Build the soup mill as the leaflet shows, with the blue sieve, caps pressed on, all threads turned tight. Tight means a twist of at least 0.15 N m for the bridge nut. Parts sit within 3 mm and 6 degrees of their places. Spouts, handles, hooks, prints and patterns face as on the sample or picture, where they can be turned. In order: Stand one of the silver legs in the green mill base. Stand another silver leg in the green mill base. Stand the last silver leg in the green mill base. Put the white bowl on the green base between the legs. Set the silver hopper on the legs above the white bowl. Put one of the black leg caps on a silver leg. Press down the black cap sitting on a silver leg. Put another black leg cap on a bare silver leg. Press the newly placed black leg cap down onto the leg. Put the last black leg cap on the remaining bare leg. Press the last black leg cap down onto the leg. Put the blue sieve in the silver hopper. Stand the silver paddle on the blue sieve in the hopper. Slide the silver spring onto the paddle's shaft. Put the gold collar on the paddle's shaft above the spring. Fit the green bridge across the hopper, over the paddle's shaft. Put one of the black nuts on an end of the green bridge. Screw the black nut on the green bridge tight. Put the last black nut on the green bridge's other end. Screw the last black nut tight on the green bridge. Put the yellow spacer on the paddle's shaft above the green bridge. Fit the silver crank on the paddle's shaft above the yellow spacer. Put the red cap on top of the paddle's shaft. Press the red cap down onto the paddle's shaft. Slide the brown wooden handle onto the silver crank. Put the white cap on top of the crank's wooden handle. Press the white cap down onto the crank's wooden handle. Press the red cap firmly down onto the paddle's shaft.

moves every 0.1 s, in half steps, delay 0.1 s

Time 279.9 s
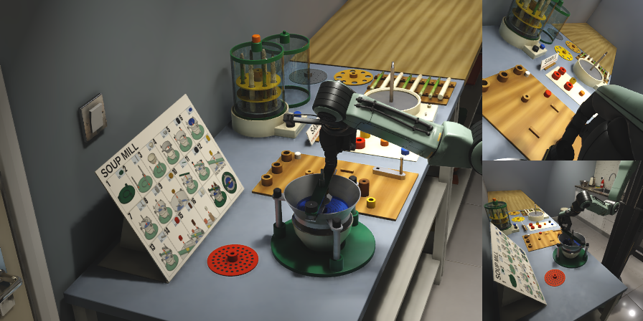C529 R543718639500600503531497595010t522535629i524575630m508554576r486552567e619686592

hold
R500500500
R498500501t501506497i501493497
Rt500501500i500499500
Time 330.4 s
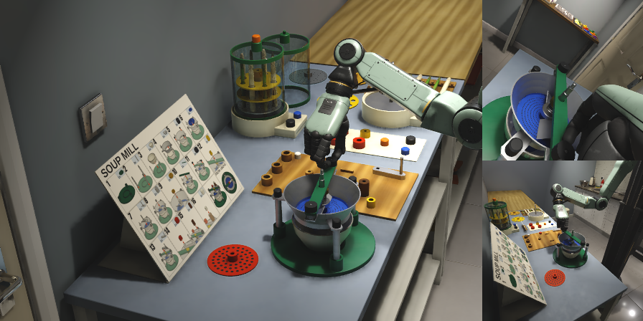C529 R541719640498600498437497423010t522535628i524576629m508552587r487548577e620683614

R503500500502572499500m500500496r500500497
R503500500500574500500m500500496r500500497
R503500500500572500500m500500496r500501497
R503500500501572502500
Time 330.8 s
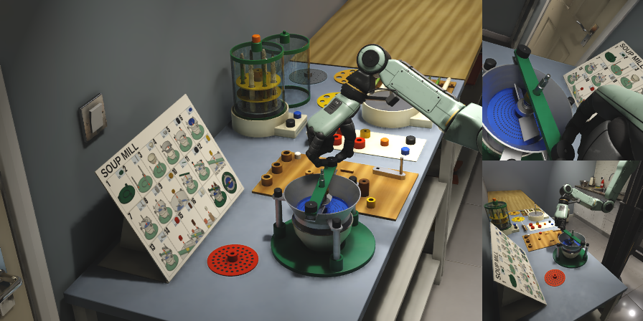C529 R542719640498600498406498467009t522536628i524576630m508552582r487548573e631688605

R503500500501570502500i501490496m500500496r500501497
R503500500501566502500
R502500499502562499500m500501497r500501497
R502500499502558499500
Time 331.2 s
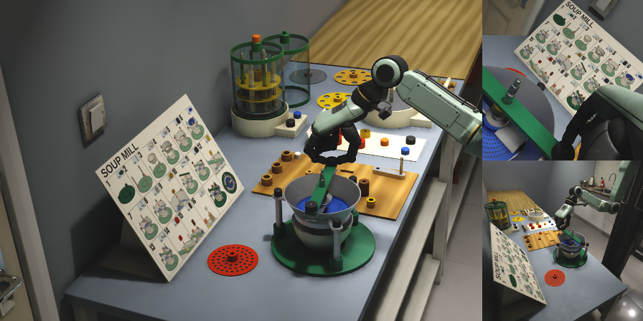C529 R542719640497600500402497518009t523536628i524576630m508552578r487550570e640691595

R502500499502556499500
R502500499500556500500m500501499r500502499
R502500499500556500500
R502500499502556499500
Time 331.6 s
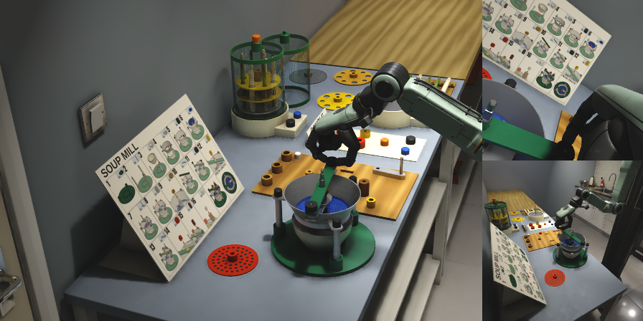C529 R543719640498600501419498558010t523536628i524576630m508554576r487551568e644691590

R502500499502558499500
R502500499500560500500
R502500499500562500500
R502500499499566498500
